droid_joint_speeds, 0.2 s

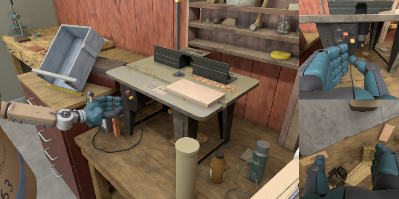R joints 58 16 61 19 -116 -81, 663 -241 309, 0 0 -100, 0 100 0, 156, tips 0 -96 181, 43 93 184, 14 93 184, -14 93 184, -43 93 184. L joints -33 55 112 -57 -28 -157, 436 588 267, 93 31 -17, 32 -95 0, 0, tips 0 12 179, 43 -14 183, 14 -14 183, -14 -14 183, -43 -14 183. Torso joints 564. Camera 306 -434 869, 24 84 -48, 95 -30 -5

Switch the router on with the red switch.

[0.01, 0.00, -0.02, 0.00, 0.01, 0.00, 0.00, 0.000, 0.000, 0.000, 0.000, 0.000, 0.000, 0.000, 0.000, 0.000, 0.000, 0.000, 0.000, 0.000, 0.000, 0.000, -0.23, -0.06, 0.14, -0.28, -0.07, 0.18, 0.79, 0.000, 0.036, 0.001, 0.000, -0.031, 0.000, 0.000, -0.031, 0.000, 0.000, -0.031, 0.000, 0.000, -0.031, 0.000, 0.000]
